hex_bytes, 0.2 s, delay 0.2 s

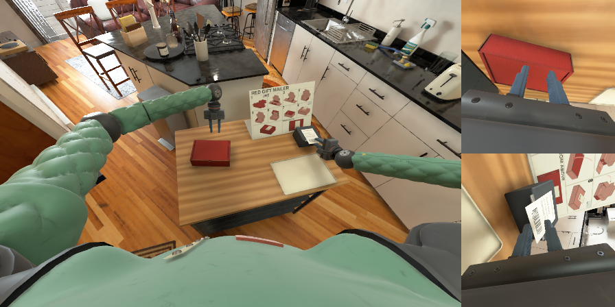R 494 687 562, -15 47 87, -7 -88 46, 24. L -92 656 627, -1 91 -42, 100 0 -2, 34. Base. Head -3 54. Camera 777, 0 82 57, 100 0 0

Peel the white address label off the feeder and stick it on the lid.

7FD8157FD8067FC7F7F55805801801800800800B18800800800800800
